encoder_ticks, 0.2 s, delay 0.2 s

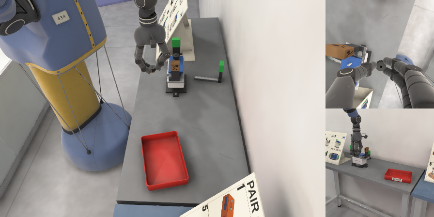R joints 138 18 -128 121 -51 29 -34, 622 -31 141, 1 -1 -100, -74 -67 0, 15, tips 0 -19 177, 15 18 178, -15 19 178. Torso joints 564. Camera 1112 -632 719, -42 55 -73, 83 56 -5
3617,2252,596,3422,1468,2375,1656,15,0,-19,177,15,18,178,-15,19,178,564

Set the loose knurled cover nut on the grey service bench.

3528,2310,583,3418,1424,2291,1676,1,0,-8,172,15,11,175,-15,10,175,565
